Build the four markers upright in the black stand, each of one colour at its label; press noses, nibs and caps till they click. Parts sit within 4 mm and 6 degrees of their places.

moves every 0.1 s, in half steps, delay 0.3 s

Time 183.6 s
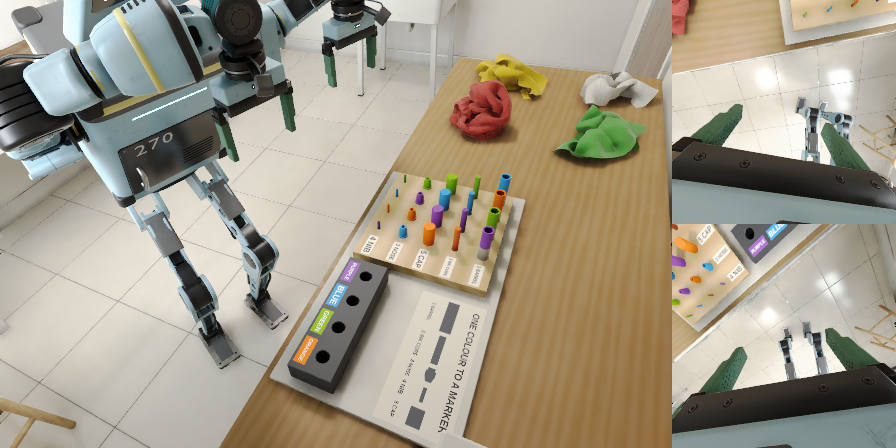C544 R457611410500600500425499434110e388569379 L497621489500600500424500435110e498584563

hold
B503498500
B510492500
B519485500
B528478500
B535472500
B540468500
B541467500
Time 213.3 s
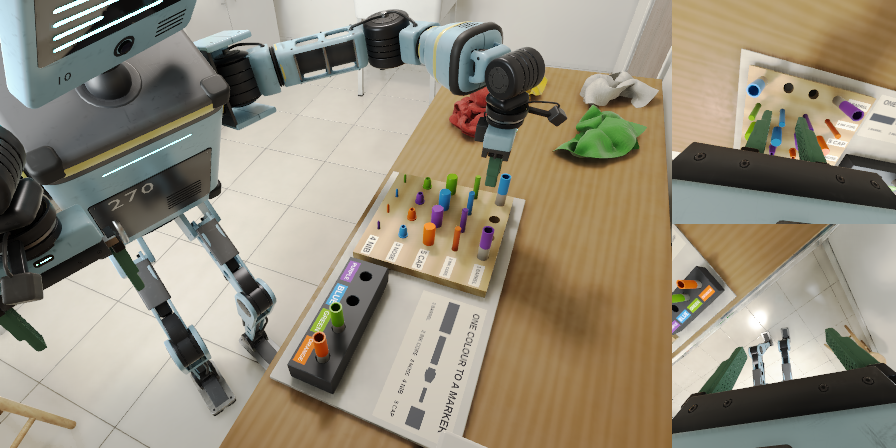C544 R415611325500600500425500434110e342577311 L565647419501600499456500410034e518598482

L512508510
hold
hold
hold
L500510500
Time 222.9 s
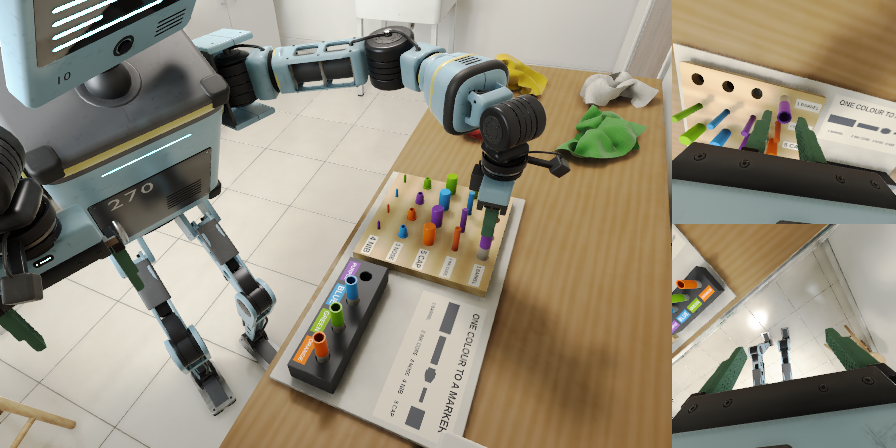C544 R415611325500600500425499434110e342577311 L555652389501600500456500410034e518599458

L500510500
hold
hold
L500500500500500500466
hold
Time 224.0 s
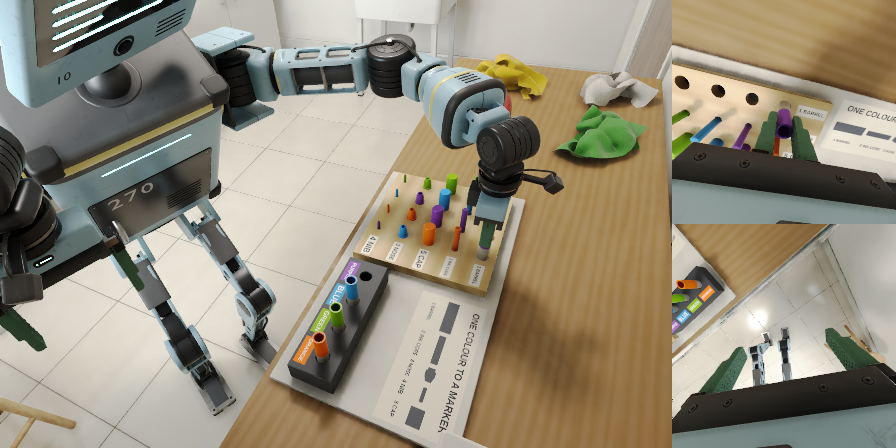C544 R415611325499600500425499434110e342577311 L555660389501600499456500410020e518603459

L496448497
L481450494
L461462491
L436472487
L416478479
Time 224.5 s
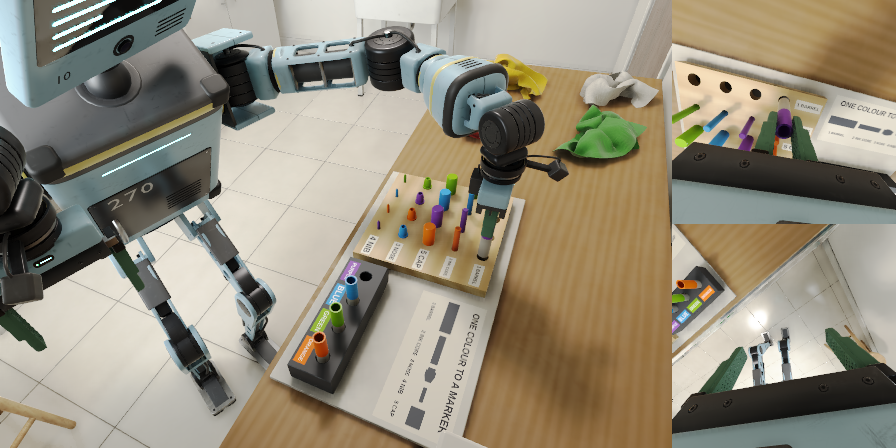C544 R415611325499600500425499434110e342577311 L554652389501600499456500410020e518598458

L406482478e498484510
L405486479e497482504
L403490480e497486499
L402494478e497492490
L402496478e496490484
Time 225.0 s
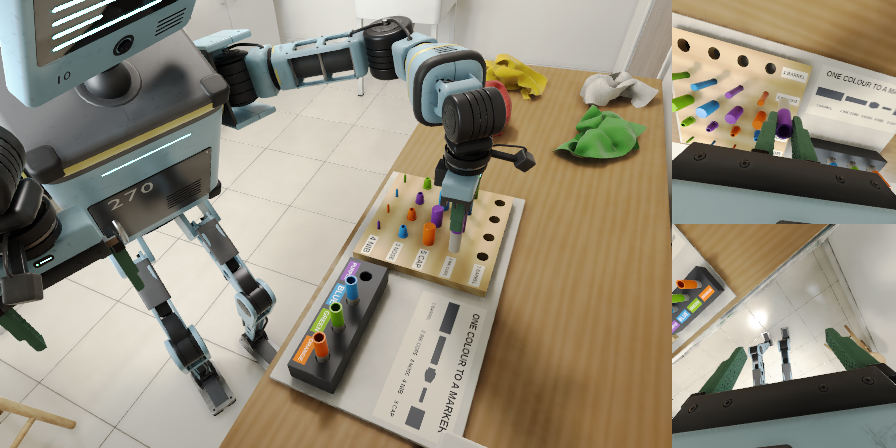C544 R415611325499600500425499434110e342576311 L536644385502600499456500410020e517594462

L405500479e496492480
L409502478e495492473
L422508481e495496473
L446514488e496498480
L471514493e499504489
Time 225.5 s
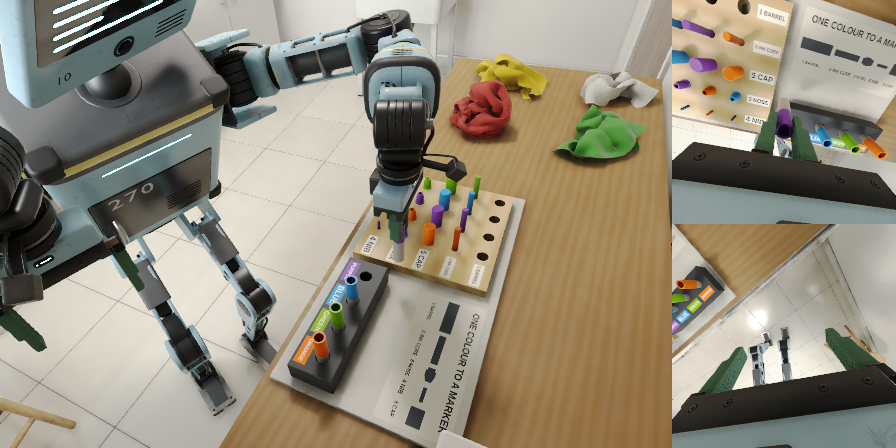C544 R415611325500600500425500434110e342577311 L509643381502600499456500410020e516591459

L487508498
hold
hold
L502500499
L502502499
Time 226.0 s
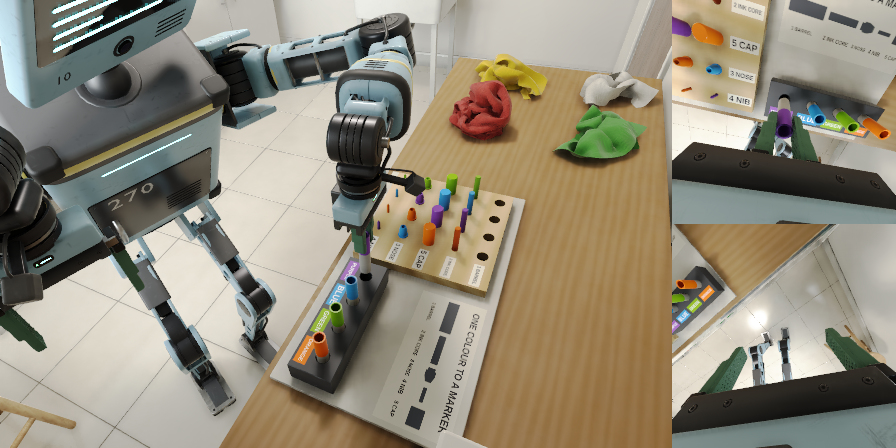C544 R415611325499600500425499434110e342577311 L496646378501600500456500410020e516591454

L500510500
L500518500
L500520500
L500520500
L500520500
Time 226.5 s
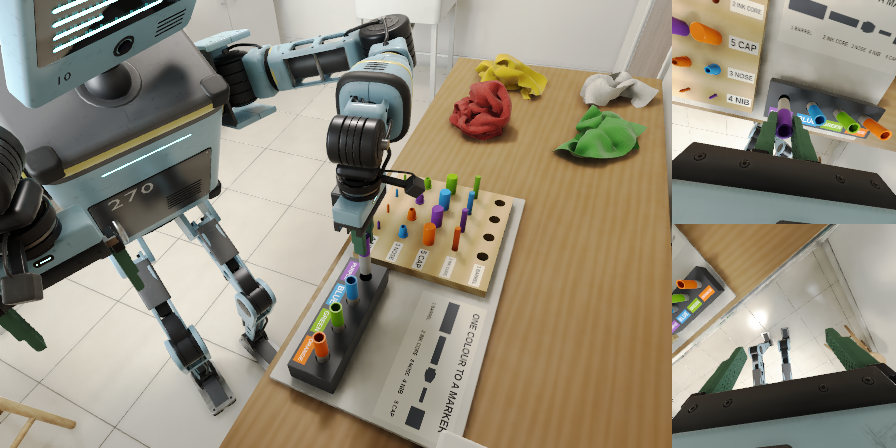C544 R415611325500600500425499434110e342577311 L496647378501600500456500410020e516591454

L502522499
L502528499
L500532500
L500528500
L501524502
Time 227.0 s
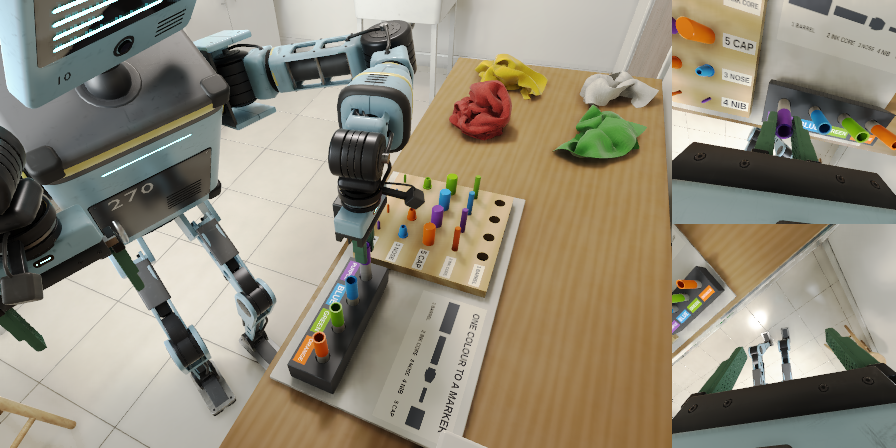C544 R415611325500600500425499434110e342577311 L496653378501600499456500410020e516594454

L501516502
L500508500
hold
hold
L500502500500500500510
